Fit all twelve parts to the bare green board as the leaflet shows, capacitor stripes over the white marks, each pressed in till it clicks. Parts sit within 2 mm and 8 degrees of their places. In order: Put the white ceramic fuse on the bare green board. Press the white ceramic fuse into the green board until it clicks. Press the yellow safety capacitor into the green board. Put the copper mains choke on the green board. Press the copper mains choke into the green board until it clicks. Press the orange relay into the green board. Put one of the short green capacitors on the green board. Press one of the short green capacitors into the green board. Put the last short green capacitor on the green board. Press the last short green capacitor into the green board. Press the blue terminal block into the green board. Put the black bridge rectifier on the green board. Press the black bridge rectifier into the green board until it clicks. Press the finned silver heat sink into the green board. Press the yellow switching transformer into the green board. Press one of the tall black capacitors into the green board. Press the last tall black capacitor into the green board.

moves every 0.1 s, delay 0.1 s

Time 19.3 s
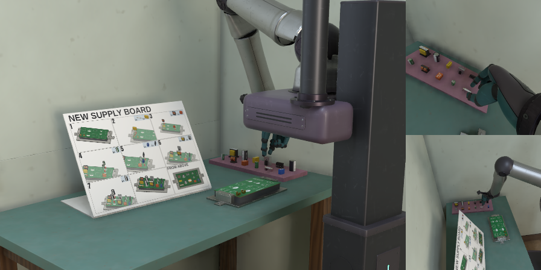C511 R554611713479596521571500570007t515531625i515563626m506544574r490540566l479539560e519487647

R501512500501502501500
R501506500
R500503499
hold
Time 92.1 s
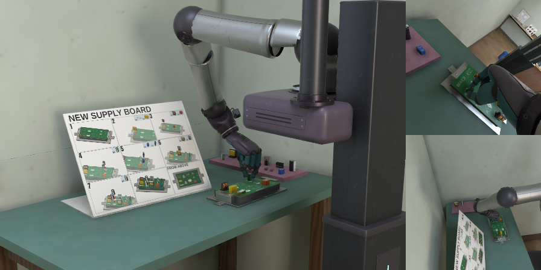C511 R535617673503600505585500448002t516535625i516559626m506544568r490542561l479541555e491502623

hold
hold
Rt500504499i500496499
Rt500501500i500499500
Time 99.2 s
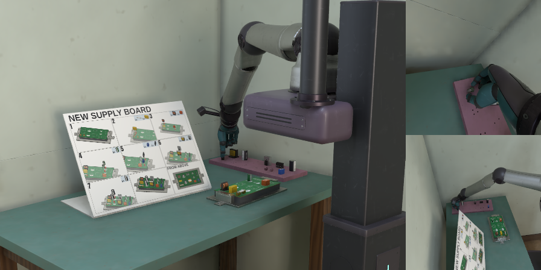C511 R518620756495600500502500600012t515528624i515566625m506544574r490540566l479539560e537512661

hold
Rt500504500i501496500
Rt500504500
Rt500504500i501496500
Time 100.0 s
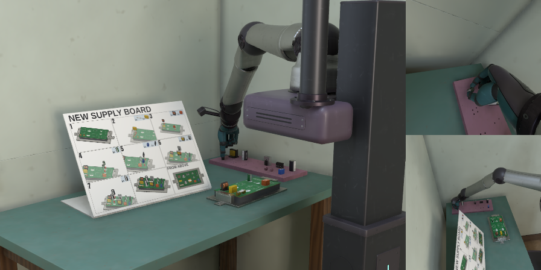C511 R518620756495600500502500600002t515535624i516559625m506544573r490540565l479539559e537512661

Rm500500497r500500497l500500497
Rm500500497
Rr499501498l500501499
Rl500501499
hold
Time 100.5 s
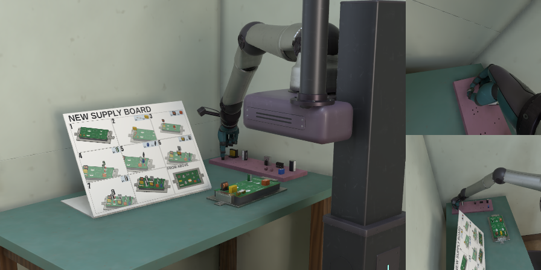C511 R518620756495600500502500600002t515535624i516559625m506544569r490541561l478540555e537512661

R500497499
R500488499
R501477496500499500500
R506468482500495500500
R512466462500489500500
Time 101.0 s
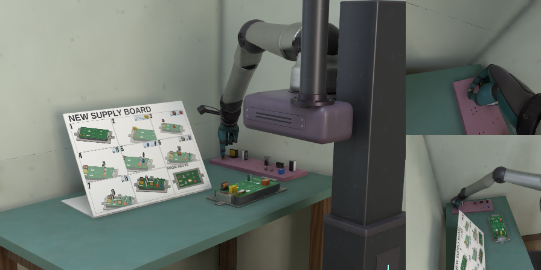C511 R518616755495600500502500600002t515535624i516559625m506544569r490541561l478540555e537506661

R519472439500479500500
R522480421500469500500
R523489412500460500500
R521494410500454501500
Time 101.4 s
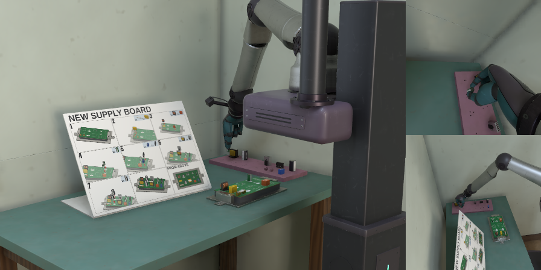C511 R524608737496600499479500598002t515535624i516559625m506544569r490541561l478540555e553484660

R519496414500451502500
R518495420500450502500
R518494424500450502500
R521494422501448502500e643575455
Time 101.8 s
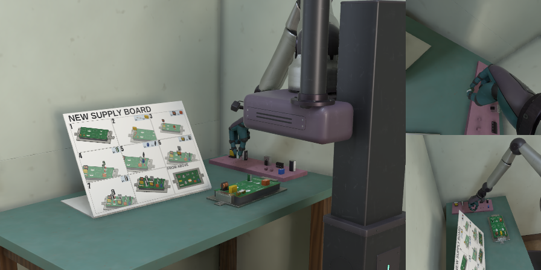C511 R530609709497600496434502575002t515535624i516559625m506544569r490541561l478540555e595487656

R524495420501447503500e624583444
R524497420501448503500e595576443
R522501424501453503500
R518508434500462502500
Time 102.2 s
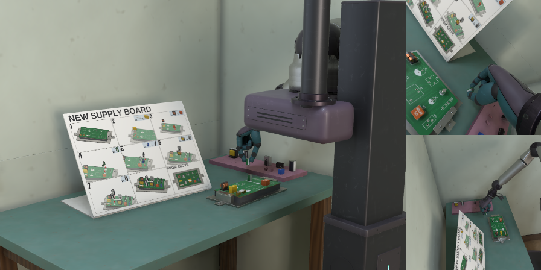C511 R537608684499600495404500528002t515535624i516559625m506544569r490541561l478540555e628509640

R514513448500471502500
R509517466
R504518482499491501500
R501514492
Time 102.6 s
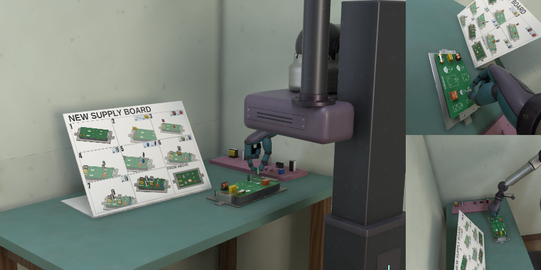C511 R541612668498600496400498498002t515535624i516559625m506544569r490541561l478540555e633517633

R500508498
R500504499
hold
R499501499
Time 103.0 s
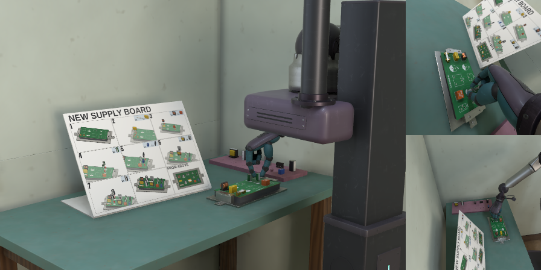C511 R541615668498600495400498496002t515535624i516559625m506544569r490541561l478540555e633519634

hold
hold
hold
hold
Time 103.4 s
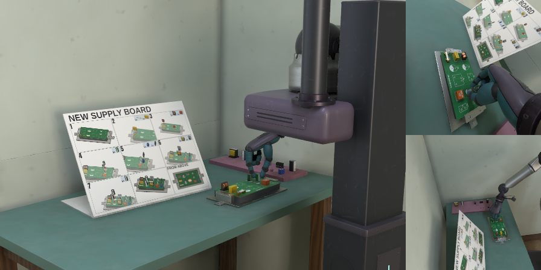C511 R541615668498600495400498496002t515535624i516559625m506544569r490541561l478540555e633519634

hold
R500500500500499500500
R499500500
R499501500
R498501500
R498502500
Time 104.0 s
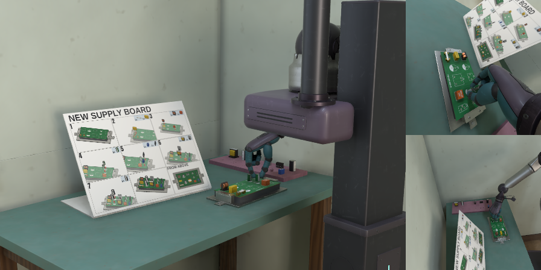C511 R541615668498600495400498495002t515535624i516559625m506544569r490541561l478540555e633519634

R498502500
R499502500
R500502500
R500503499
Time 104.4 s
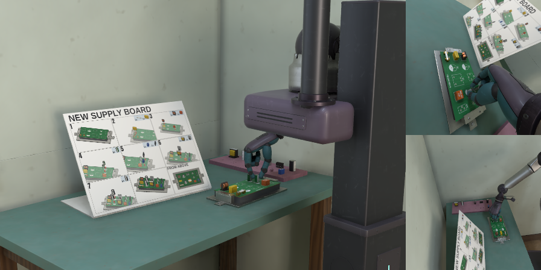C511 R540616668498600495400498495002t515535624i516559625m506544569r490541561l478540555e632520635

Ri501496499m500500499
hold
hold
R500499499
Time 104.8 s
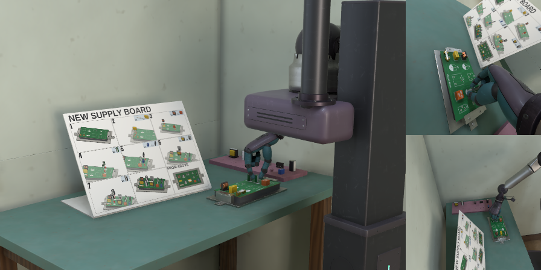C511 R540616668498600495400498495002t515535624i516559625m506544568r490541561l478540555e632520635

R501496499
R502495498
R502495498
hold
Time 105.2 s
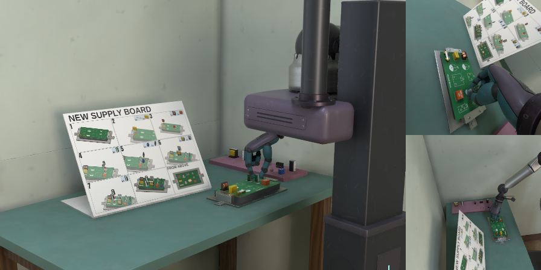C511 R541615668498600495400498495002t515535624i516559625m506544568r490541561l478540555e632519634

hold
R500500499
hold
hold
hold
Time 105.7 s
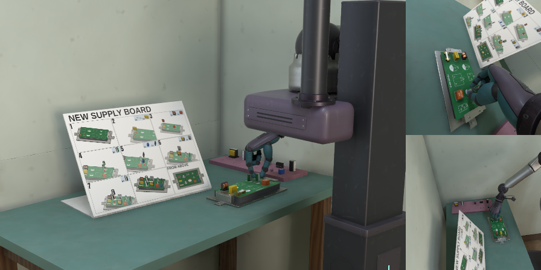C511 R541615668498600495400498495002t515535624i516559625m506544568r490541561l478540555e633519634

hold
R499501499
R499502499
R499502500
R499502500e500503500
R498502500e499503501
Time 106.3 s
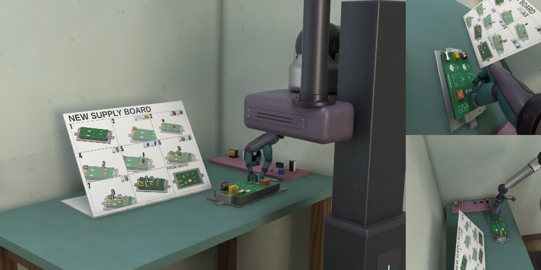C511 R541616668498600495400498495002t515535624i516559625m506544568r490541561l478540555e632520634

R498502500e499503501
R499503500e499502501
Re499505500
R500503499
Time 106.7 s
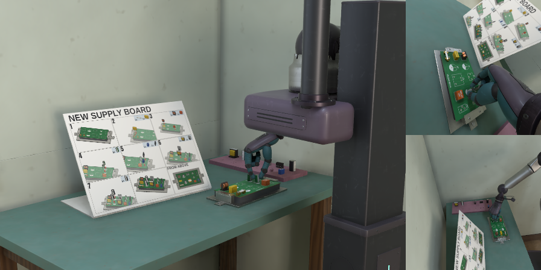C511 R540616668498600495400498495002t515535624i516559625m506544568r490541561l478540555e632521635

hold
hold
hold
Rt500502500i500498500
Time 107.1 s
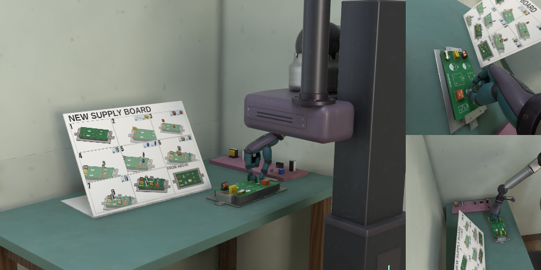C511 R540617668498600495400498495002t515535624i516559625m506544568r490541561l478540555e632521634

Rt501500500i500499500
Rt500498500i500502500
Rt500496500i500504500
R500500499
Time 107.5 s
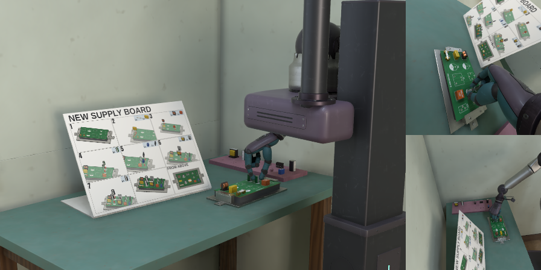C511 R540617668498600495400498495004t515533624i516560626m506544568r490541561l478540555e632521634

Ri499503500m500500501r500500501l500500501
Ri499502500m500500502r500500502l500500502
Rt500499500m500500502r500499503
R500496499m500500502r500499503l500500502
R500491499m500500502r500500502
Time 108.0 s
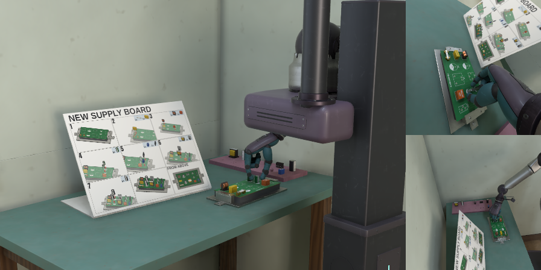C511 R541617668498600495400498495009t515530624i515564626m507544570r490540564l478540557e632521634

R500488500t500505500i500494500m500500504r500500502l501499502
R499488501l501499502
R499491501i501494500
R499494501500500501500t500504500i501493500
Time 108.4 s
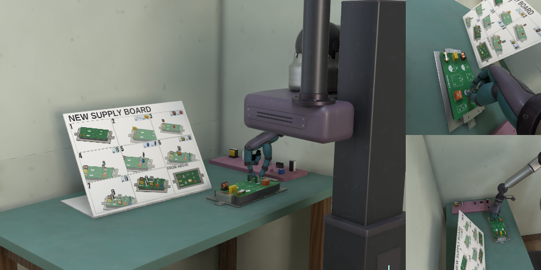C511 R541614668498600495400498495003t515534624i516559626m507544574r490540566l479539559e633519634

R500500500t500504500i501494500
R501508499t500504500i501493499
R502512499500500501500t500504500
R502513499t500504500
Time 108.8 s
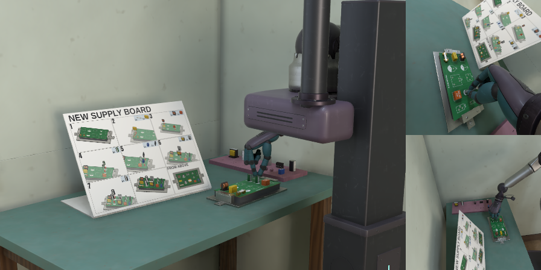C511 R540614669497600495400497495000t515538624i517552626m507544574r490540566l479539560e633520634

R503513499t500505500i500499500
R502513499t500504499i500496499
Rt501505498i501494498m500500497r500501498l500500498
Rt501505498r500500497
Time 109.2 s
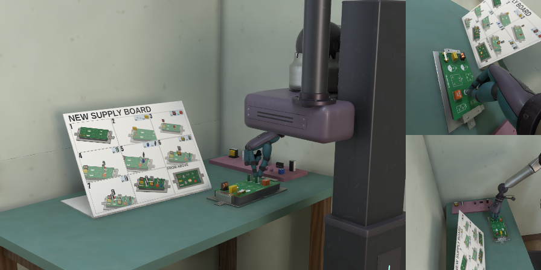C511 R541614669496600495400496496000t515539625i517552626m507544573r490540566l479539559e633521633

Rm500500497l501500497
R502512499m500500497r500500497
hold
Rr500501498l500501498
hold
R502507499t500504499i500497499l500501500
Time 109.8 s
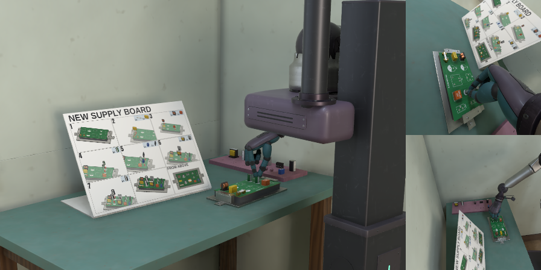C511 R540615669496600495400496496000t515539624i517551626m507544569r490541561l479540555e633521633

R502496499500501499500t500496500i499505501m500500502r500500502l500500502
R504487502499505499500t500488500i498515501m500500505r500500504e504489496
R507480507499513499500t500485500i498520501r500499505
R512476515498523500500i499515499r500500502l500500502
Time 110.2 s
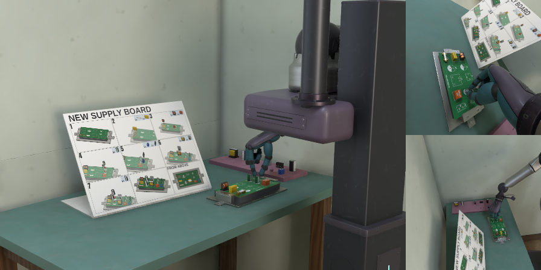C511 R542612670497600494400497500010t515530624i515564627m507544573r490540565l478540557e634518632

R518479521497533500500i500506499r500500501
R522484527495543501500i500500499
R525489531494551501500l500499501
R527493533494558502500
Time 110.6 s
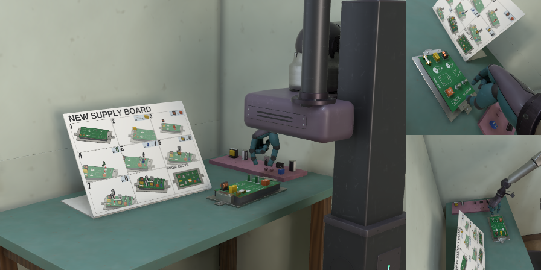C511 R548606677494599491409498541018t515524624i515570625m507544574r490540566l478540559e635504631

R527496533494564504500l501499501
R528497534496568505500e412416542
R529497536497570506500e407434539
R531497535499571505500e412458533
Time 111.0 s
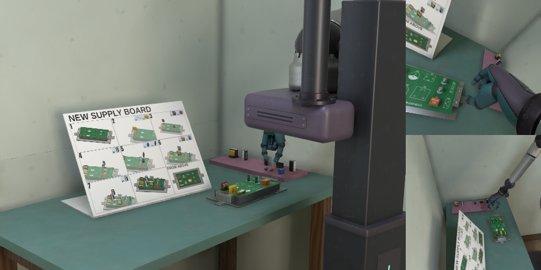C511 R555606687482598492458499591018t515524624i515569625m507544574r490540566l479539560e613479643

R530499532500570505500
R527502526501566505500
R523504521501562504500
R519506517501555504500
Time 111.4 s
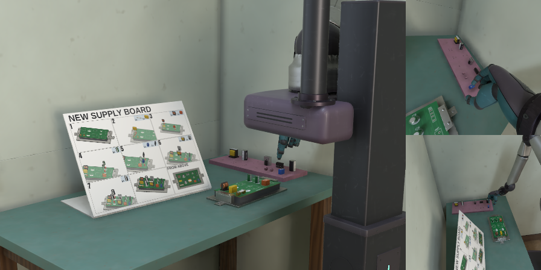C511 R564606698474596508529499596018t515524624i515569625m507544574r490540566l479539560e592473651

R515508514501547503500
R511511509501537502500
R506512505501526501500
R503512502501516501500
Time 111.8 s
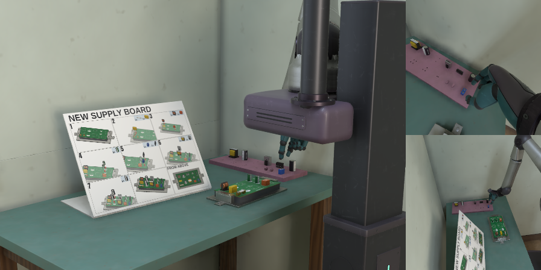C511 R568608702478595521568500573018t515524624i515569625m507544574r490540566l479539560e580475655

R501510500
R500507500500503500500
hold
hold
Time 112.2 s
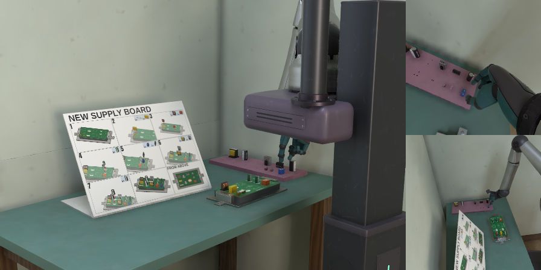C511 R568611703479595523573500568018t515524624i515569625m507544574r490540566l479539560e579478657

hold
hold
R497506501
R495513504
R493520506
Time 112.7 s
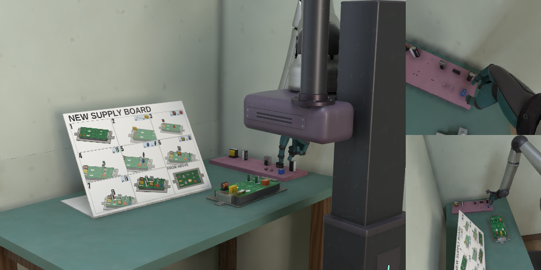C511 R568612703479595523573500568018t515524624i515569625m507544574r490540566l479539560e578480658

R493523506e498524510
R495521503
R498516501
R500509500
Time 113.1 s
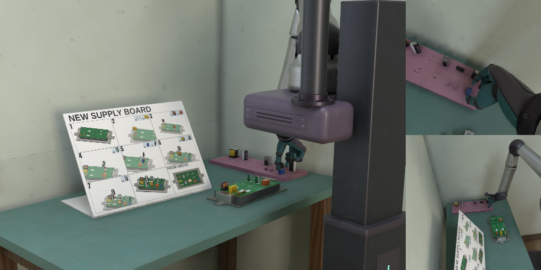C511 R566619705479595523573500569018t515524624i515569625m507544574r490540566l479539560e577487660

R500505499
hold
Rt500505500i500495500
hold
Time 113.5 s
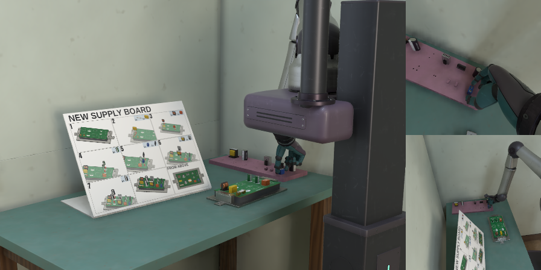C511 R566621705479595523573500569018t515524624i515569625m507544574r490540566l479539560e577488661

Rt500505500i500495500
Rt500504500i500495500
Rt500504500i500495500
Rt500504500i501494500
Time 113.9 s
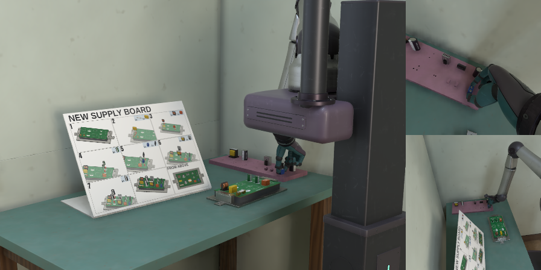C511 R566621705479595523573500569009t515530624i515563626m507544574r490540566l479539560e577488661

Rt501502499i501496499
Rt501504499i501495498m500500498r500500498l500500498
Ri500496498m500500497r500500497
Ri500497499m500500497l500500497
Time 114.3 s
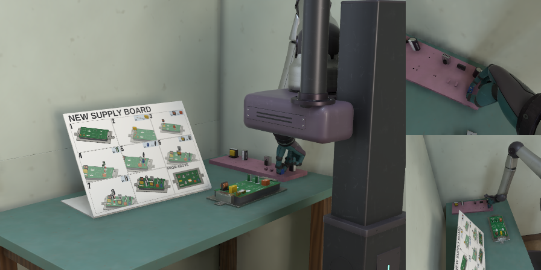C511 R566621705479595523573500568008t515530624i516561625m507544573r490540565l479539558e577488661

Rt500504499m500500497r500500497
hold
Rm500500498r500501498l500501499
hold
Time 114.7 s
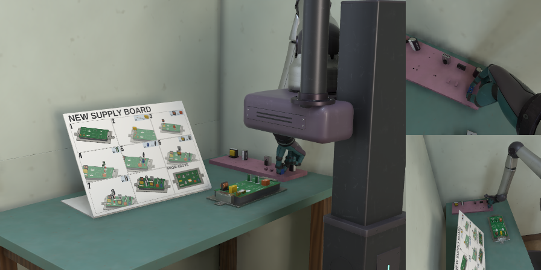C511 R566621705479595523573500569008t515530624i515562626m507544569r490541561l478540556e577488661

hold
R500489499
R500478498500501500500
R497468493500505500500
R494465484500510500500
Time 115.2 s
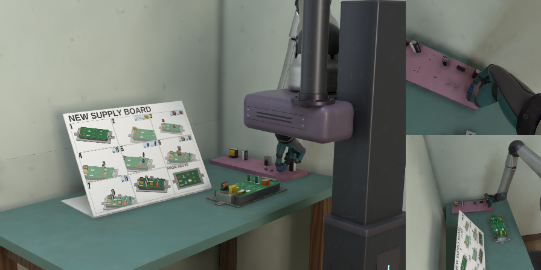C511 R566616705479595523574500567008t515530624i515562626m507544569r490541561l478540555e577483659

R488470471500522500500
R483479459500534500500e470484494
R479488450500547500500e467497499
R477494445500557500500e469508503
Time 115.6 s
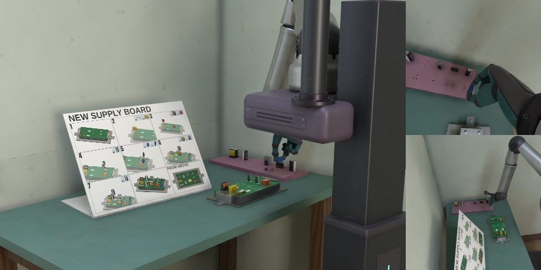C511 R561608695487595529591500542008t515530624i515562626m507544569r490541561l478540555e569477657

R477499444499563500500
R478502446499566500500
R479505452499563500500
R481507458499558500500
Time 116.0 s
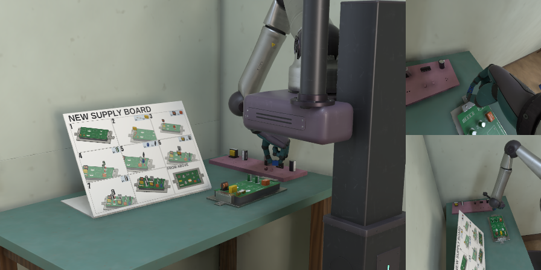C511 R556608681505595532599501483008t515530624i515562626m507544569r490541561l478540555e562480659

R485511466499548500500
R489514474499537500500
R493517484499523500500
R497518491
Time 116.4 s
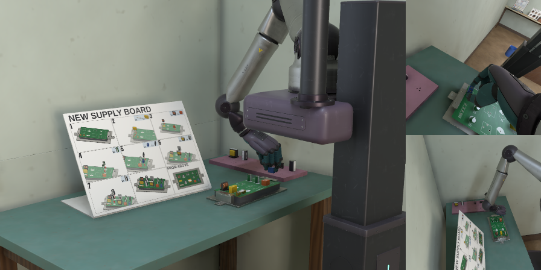C511 R551612670520595524576500435008t515530624i515562626m507544569r490541561l478540555e561489662

R499514496
R501509498500502501500
hold
hold
